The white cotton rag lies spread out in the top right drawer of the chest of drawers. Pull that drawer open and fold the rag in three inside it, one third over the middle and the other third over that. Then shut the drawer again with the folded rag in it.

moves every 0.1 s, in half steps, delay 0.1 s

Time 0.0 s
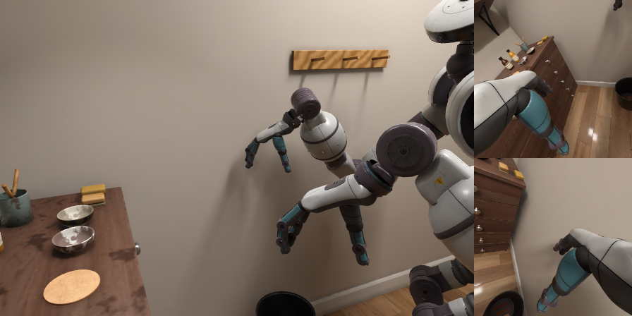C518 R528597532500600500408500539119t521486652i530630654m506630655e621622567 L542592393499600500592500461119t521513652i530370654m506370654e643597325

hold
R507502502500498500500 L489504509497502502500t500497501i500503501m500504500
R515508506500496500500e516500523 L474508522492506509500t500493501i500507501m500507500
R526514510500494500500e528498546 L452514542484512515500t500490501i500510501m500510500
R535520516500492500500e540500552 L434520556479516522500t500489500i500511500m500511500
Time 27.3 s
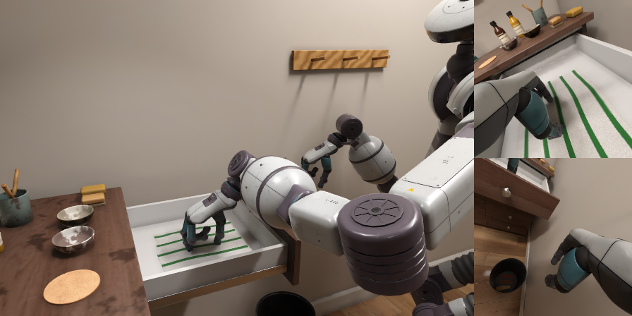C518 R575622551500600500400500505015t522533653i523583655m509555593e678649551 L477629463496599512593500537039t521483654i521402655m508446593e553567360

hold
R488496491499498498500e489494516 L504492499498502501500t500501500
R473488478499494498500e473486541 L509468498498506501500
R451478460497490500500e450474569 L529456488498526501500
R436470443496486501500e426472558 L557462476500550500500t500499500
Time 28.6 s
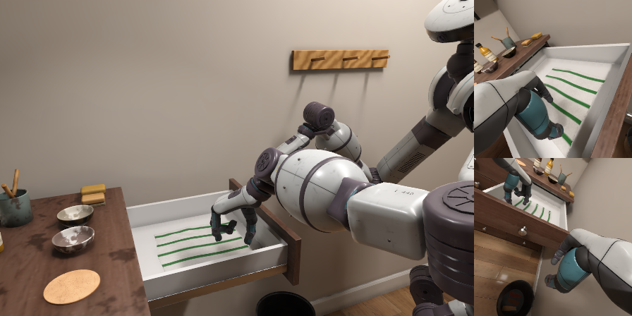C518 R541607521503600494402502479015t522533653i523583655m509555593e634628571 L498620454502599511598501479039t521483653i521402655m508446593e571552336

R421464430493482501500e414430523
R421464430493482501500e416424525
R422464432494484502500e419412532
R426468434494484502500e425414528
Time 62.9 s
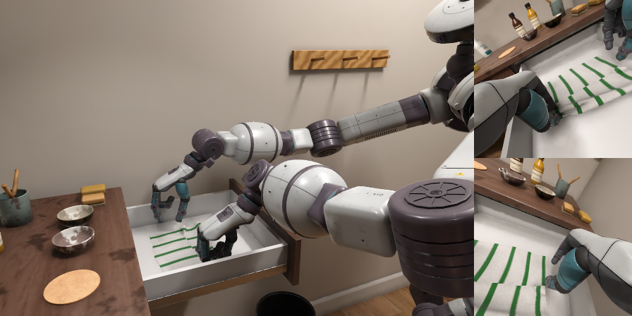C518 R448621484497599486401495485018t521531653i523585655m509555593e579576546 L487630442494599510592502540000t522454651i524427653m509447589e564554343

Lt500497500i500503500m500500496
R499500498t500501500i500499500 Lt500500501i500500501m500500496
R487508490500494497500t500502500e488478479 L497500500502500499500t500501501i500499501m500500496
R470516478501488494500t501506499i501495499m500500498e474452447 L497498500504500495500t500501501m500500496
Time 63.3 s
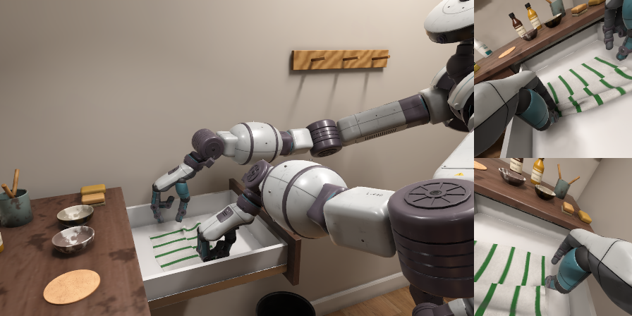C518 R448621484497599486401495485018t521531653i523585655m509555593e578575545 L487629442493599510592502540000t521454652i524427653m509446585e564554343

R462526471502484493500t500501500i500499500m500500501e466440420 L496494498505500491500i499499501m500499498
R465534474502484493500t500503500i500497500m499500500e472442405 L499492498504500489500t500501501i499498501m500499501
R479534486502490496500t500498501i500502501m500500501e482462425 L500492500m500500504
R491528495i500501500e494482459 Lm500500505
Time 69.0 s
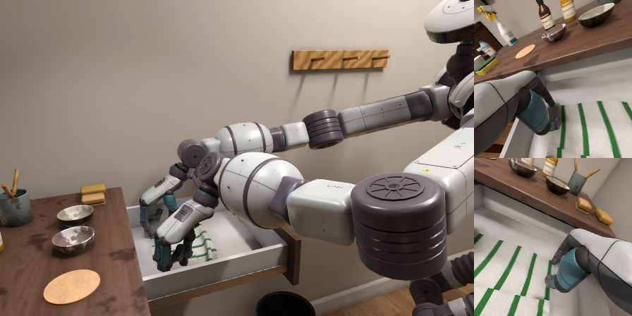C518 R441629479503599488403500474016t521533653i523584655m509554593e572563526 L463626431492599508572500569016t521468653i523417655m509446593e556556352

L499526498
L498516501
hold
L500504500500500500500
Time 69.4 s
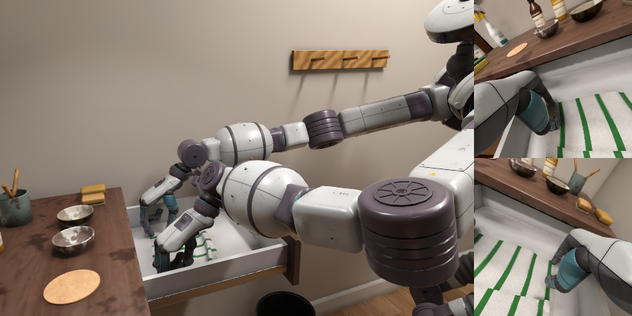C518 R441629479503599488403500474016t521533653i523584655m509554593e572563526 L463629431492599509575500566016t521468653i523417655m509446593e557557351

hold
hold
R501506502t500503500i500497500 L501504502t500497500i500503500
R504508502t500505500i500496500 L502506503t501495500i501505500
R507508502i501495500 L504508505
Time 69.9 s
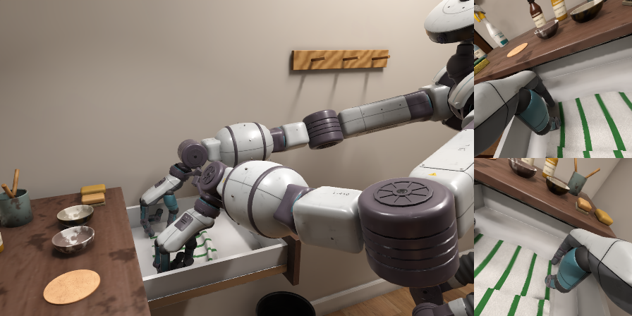C518 R442629479503599488403500474014t521534653i523582655m509554593e573564528 L463629431492599509575500566013t521465653i523419655m509446593e557557351

R507510502t500504500i501495500 L505510506t500496500i500505500
R507510502t500504500i501495500 L505510506t500497500i500505500
R507510502t500503500i500495500 L505510506t500497500i500505500
R507510502t500503500i500495500 L505512506t500497500i501506500
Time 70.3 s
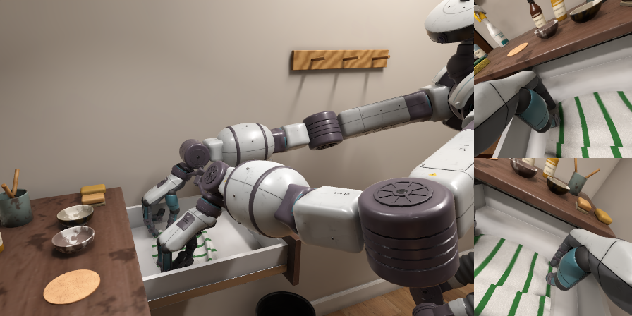C518 R443629479503599488403500474005t521540653i524577655m509554593e573566531 L464629432491599509575500566005t521461653i524424655m509446593e557557352

R507510502t500503500i500495500 L506512508t500497500i501506500
R507510502t500503500i501495500 L508512507t500497500i501506500
R508512504t500503500i501495500 L506512505t500497501i501506500
Rt500503500i501494500 L505510504t500497501i501506500
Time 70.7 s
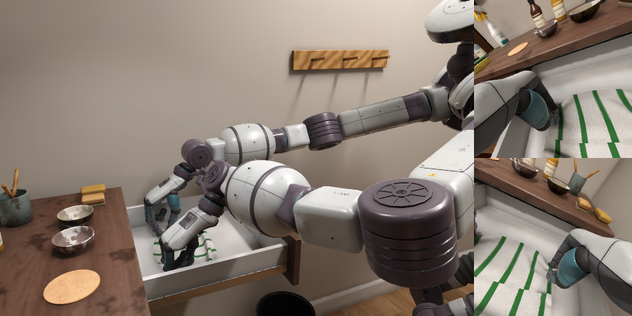C518 R445629480502599488403499474000t522544653i524572655m509554593e574567535 L465629433491599509575501566000t522457653i525430656m509446593e557557352

Rt500503501i501494500 L502512503t500496500i501507499
Rt500503501i501494500 Lt500495500i501507499
Rt500504500i501493499 Lt500495500i501506499
R500512500t500505500 Lt500495500i500502500
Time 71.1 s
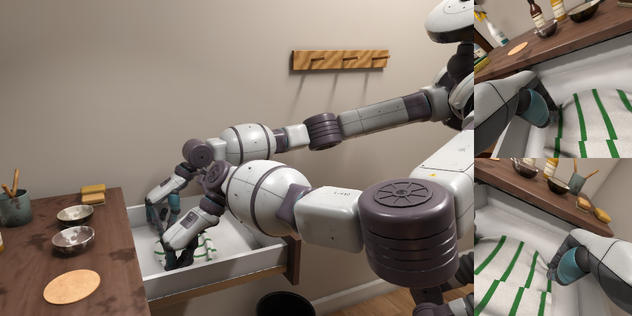C518 R445629480503599488403499474000t522547654i525567656m509554593e574567535 L465629433492599510575500566000t522453654i525433656m509446593e556557352

Ri500497499 Lt500495498i501507498m500500499
Rt500506498i501491497m500500499 Lt501490497i502513496m500500497
Rt500511496i502485495m500500496 Lt501484494i503519493m500501496
Rt501516494i503480493 Lt501482494i503519493m500500496
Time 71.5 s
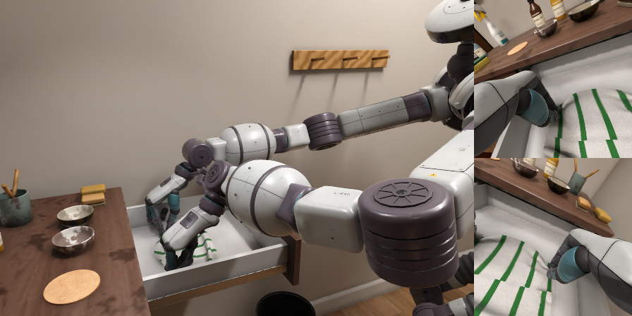C518 R445629480503599488403500474000t522548654i525567656m509555591e574567535 L465629433492599510575500566000t522453654i525434656m509446590e556557352

R500498500m500500496 L502500499504504505500m500500496
R501482502m500500496e497480522 L505482496511508511500m500500496
R506460508502496503500m500500496e498468547 L511464494519520521500m500500496
R514442515505490509500m500500496e500462568 L521450494522532528500m500500496
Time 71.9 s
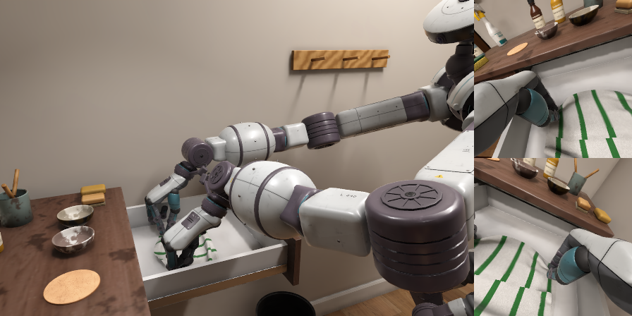C518 R445626481503599489404500473000t522547654i525566655m509555586e574564539 L466626433486598517579501561000t522453654i526434656m509446586e561555346

R520450512503488510500m500500496e503474566 L526456495519534528500m500500496
R516470511501490507500m500500496e502480549 L520472497513528520500m500500496
R508492504500494503500m500500496 L508490501507516509500m500500497
R500500503 Lm500499497
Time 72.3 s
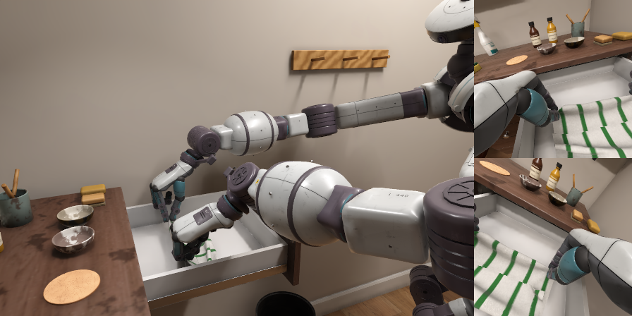C518 R448619483498600491406495467000t522547654i525566655m509555581e575560550 L469620433477593529589508545000t522453654i526434656m509446581e571550335

Rm500501498 L500502500503502500500
Lm500498499
Rm500501499
hold
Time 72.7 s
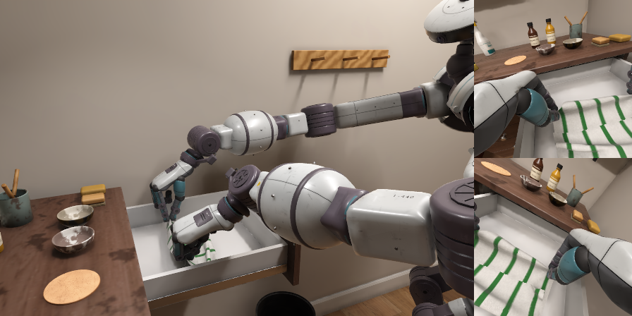C518 R448619483498600490406495467000t522547654i525566655m509556579e575560550 L470620433477592530589508545000t522453654i526434656m509444579e572550335

hold
hold
hold
hold
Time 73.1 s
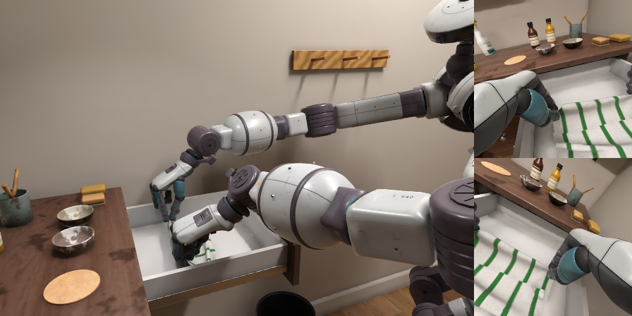C518 R448619483498600490406495467000t522547654i525566655m509556579e575560550 L469620433477592530589507545000t522453654i526434656m509444579e572550335

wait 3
R500500500e502510496
Re504528489
Re507544482
Re508550478
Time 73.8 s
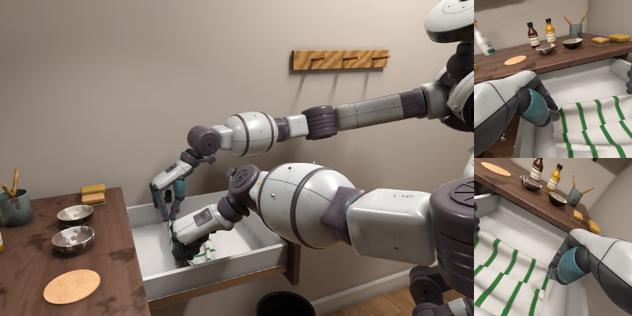C518 R448619483498599490406495467000t522547654i525566655m509556579e576565548 L469620433477592530589507545000t522453654i526434656m509444579e572550335

Re509548475
R498500501e509546473
Re508544468
Re509542465
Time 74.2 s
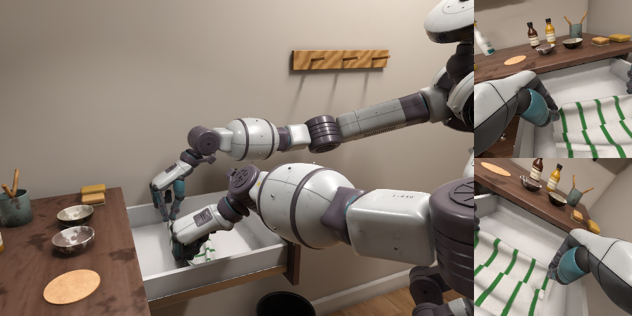C518 R448619483498599490406495467000t522547654i525566655m509556579e577574543 L469620433477592530589507545000t522453654i526434656m509444579e572550335

Re509538463
R500500500e509536460
Re510532457
Re510530454
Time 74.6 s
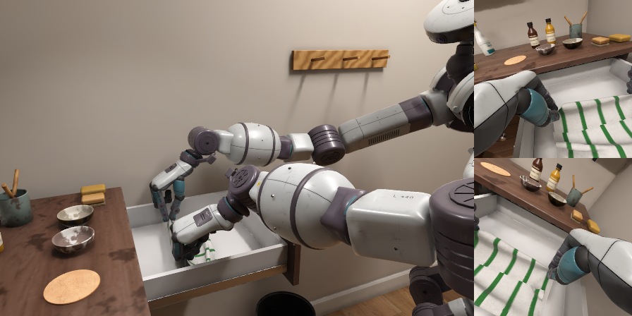C518 R448619483498599490406495467000t522547654i525566655m509556579e579580537 L469620433477592530589507545000t522453654i526434656m509444579e572550335

R500500500e509526453
Re508524451
R500500500e506520449
R500502500e506514462
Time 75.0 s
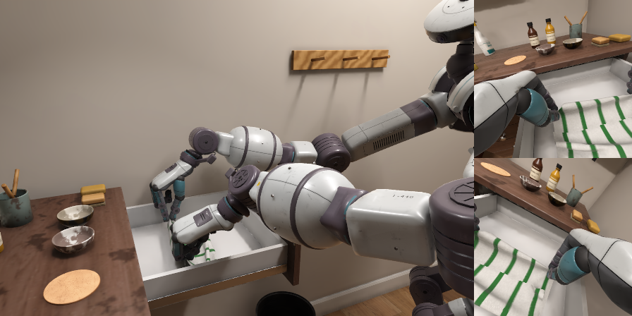C518 R448618483498599490406495467000t522547654i525566655m509556579e581586526 L469620433477592530589507545000t522453654i526434656m509444579e572550335

hold
hold
hold
hold
hold
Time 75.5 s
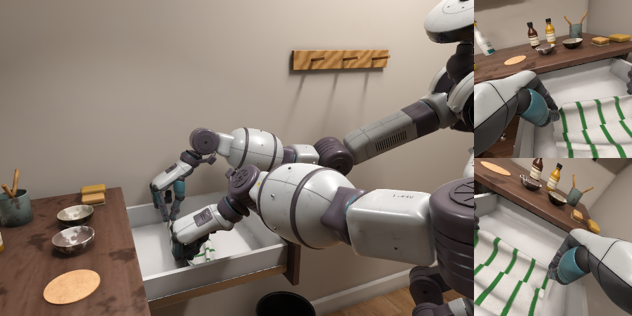C518 R448619483498600490406495467000t522547654i525566655m509556579e581587523 L469620433477592530589507545000t522453654i526434656m509444579e572550335

hold
R506496505501496504500 L507498502496512505500
R513494510501490512500e515530529 L514496505491524512500
R524494514502484519500e528548552 L524494504483540521500
R531496517503478523500e537554570 L531494507478550527500
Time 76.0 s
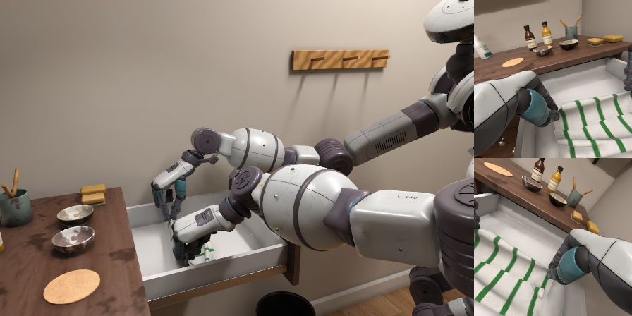C518 R449618484495599491407492464000t522547654i525566655m509556579e583590526 L471620434476592530592512537000t522453654i526434656m509444579e573549333

R535504519501476527500e541558579 L536502510474554528500
R536512520500476526500e544552583 L536510510470552526500
R536524520496478524500e547546580 L534522511466546524500
R532530521496480521500e544536577 L530528510466540521500
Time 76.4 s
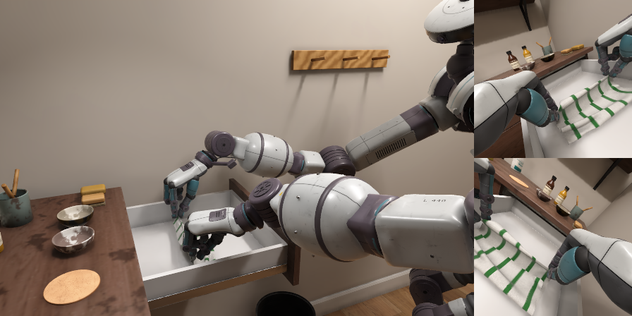C518 R456619487477597490418475449000t522547654i525566655m509556579e593603544 L478620436467592522594534496000t522453654i526434656m509444579e580546328

R523538517497486515500e532522564 L525534506475528514500
R513534513498492507500e521510540 L514532502486516508500
R505522509498496501500 L505520496
hold
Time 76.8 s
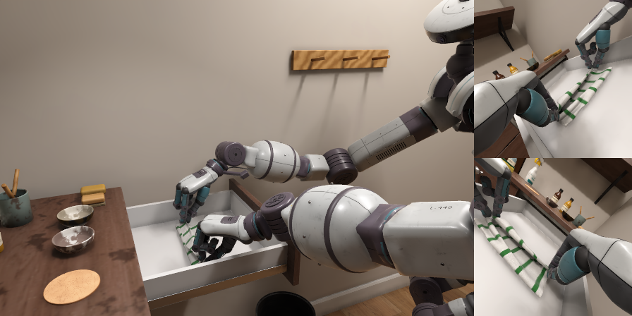C518 R460625488470594486425467443000t522547654i525566655m509556579e598606552 L482626438461591515588541475000t522453654i526433656m509444579e580547328

hold
L501502494
L501502494
Rt501514495i503485494m500500501 Lt500485495i501517494m500501501
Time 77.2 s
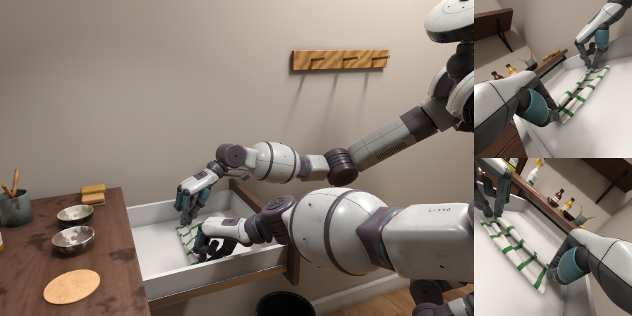C518 R460625488470594486425467442000t522547654i525566655m509556579e598606552 L482626438461591515587541475000t522453654i526433656m509444579e580547328

R498502504t501505498i501495498m500499506 L499502496t500495497i500506497m500502506
Rt500495499i499507500m500498510 Lt499505499i498493499m500499508
Rt499491500i498511500m500500508 L500500497t500508499i499489499m500501511
R500500503t499490500i498512499m500501508 L500500497t499510500i499488499m500500509
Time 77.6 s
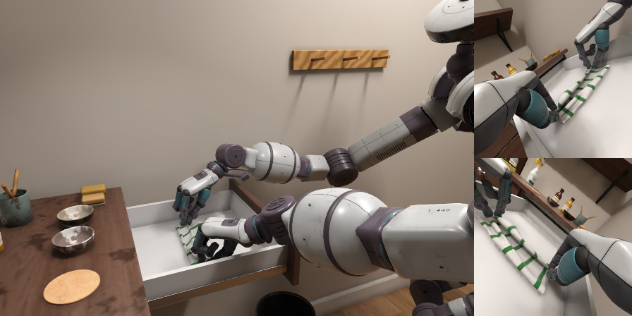C518 R460626489470594486425467442000t522544653i524571655m509554587e598606552 L482626437461591514588541475000t522456653i524429655m509444587e580547328

Rt499494500i499507499m500500506 Lt500506500i499493500
Rt500498500i500502500m500500503
Rm500499501 Li500501501
hold
R499498498t500498500i500501500 L497496500500500497500t500503501i500497500
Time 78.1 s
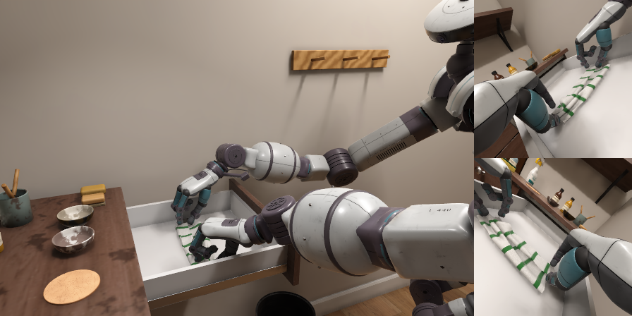C518 R460626489470594486425467442008t521538653i524578655m509555592e598606552 L482626437461591514588541475008t522462653i523422655m509445593e580547328

R494484495501506489500t500495500i499505500e478472504 L488480501503494488500t500507501i499494500
R488470491503512478500t500492500i499508500e455438507 L481464505508486474500t500508501i499492500
R483464485506520465500t500493500e434402503 L472464509512480460500t500506500i499494500
R481474482507524457500e426382489 L467474513512476450500
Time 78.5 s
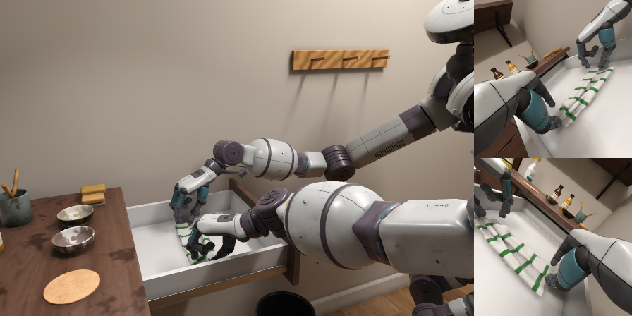C518 R459623488476596488421473445014t521534653i523582655m509554593e594601553 L480623438468594515592534479016t522467653i523417655m509445593e579547329

R480480480508526451500e418364470 L461484515514474443500
R478488482510528447500e420352443 L459490519517470437500
R482488483509524453500e434364425 L463498518516472439500
R487490487506518465500e458396429 L475512517515478451500
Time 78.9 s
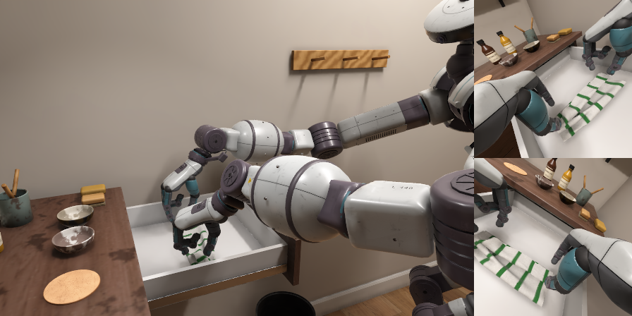C518 R456619484511599495408509462020t521530653i523586655m509554593e576568543 L473620441507597523600493501020t521470653i523414655m509445593e566548339

R494494495504510482500e477440454 L489524511508486468500
R497498500502506493500 L499532508503492485500
L504526505
hold
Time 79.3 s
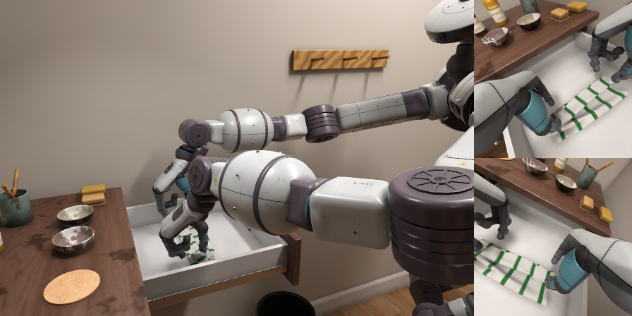C518 R456618484523597496407521469020t521530653i523586655m509554593e573560537 L472624444524593529596473509020t521470653i522414655m509445593e562550344

hold
L499500498
hold
R500500500 L503502500
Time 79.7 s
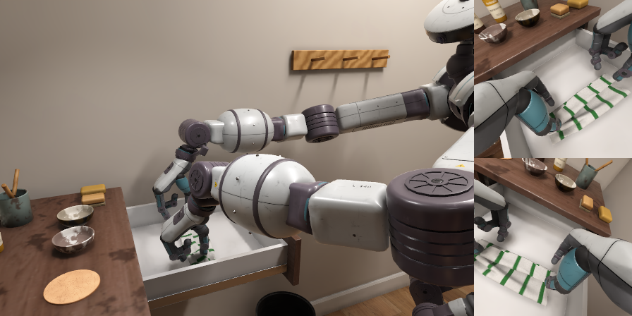C518 R456618484523597496407521469020t521530653i523586655m509554593e573561537 L472625444523593529596473509020t521470653i522414655m509445593e562550344

L514502502
L525504503500500497500
L533502507504500495500
L535498513504500492500
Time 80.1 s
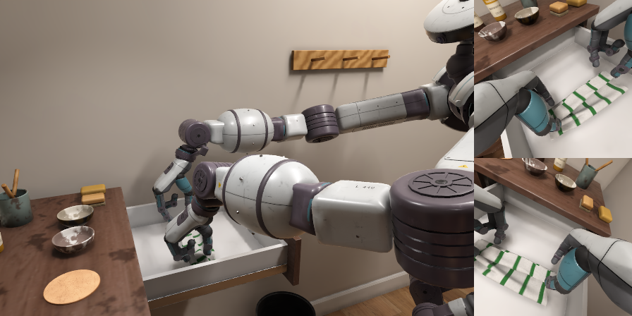C518 R456618484523597496407521469020t521530653i523586655m509554593e573561537 L475626444524593529596472509020t521470653i523414655m509445593e563550343

L534494514504500492500
L532492518504502489500
L530490520504502489500
L526488523504500489500e494492505
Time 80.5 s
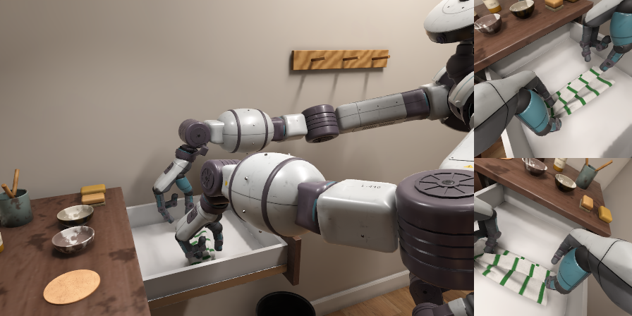C518 R456618484523597496407521469020t521530653i523586655m509554593e573561537 L483624448531590532594465507020t521470653i523414655m509445593e564550342

L524490524
L521492524
L515498516
hold
